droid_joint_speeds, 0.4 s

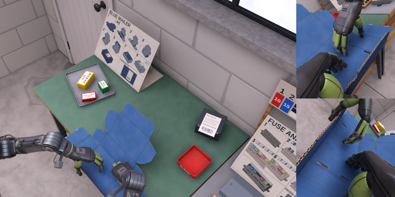R joints 40 30 -38 93 72 -79 -51, 481 -106 866, 10 0 -99, 6 100 1, 88, tips 12 -5 124, 19 100 125, 3 98 125, -12 99 122, -27 97 106. L joints 26 23 -41 120 34 -81 31, 401 15 884, -11 -23 -97, -87 49 -2, 71, tips 16 -6 125, 21 -92 125, 4 -92 125, -12 -93 122, -27 -90 109. Torso joints 434. Base. Camera 236 -542 2012, 43 47 -77, 74 -67 0

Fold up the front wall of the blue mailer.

[0.00, 0.00, 0.00, 0.00, 0.00, 0.00, 0.00, 0.10, 0.000, 0.000, 0.000, 0.000, 0.000, 0.000, 0.000, 0.000, 0.000, 0.000, 0.000, 0.000, 0.000, 0.000, 0.000, -0.08, 0.01, -0.03, -0.07, -0.04, 0.12, -0.04, 0.26, -0.001, 0.008, 0.000, 0.000, 0.000, 0.000, 0.000, 0.000, 0.000, 0.000, 0.000, 0.000, 0.000, 0.000, 0.000, 0.000, 0.000, 0.000, 0.000]
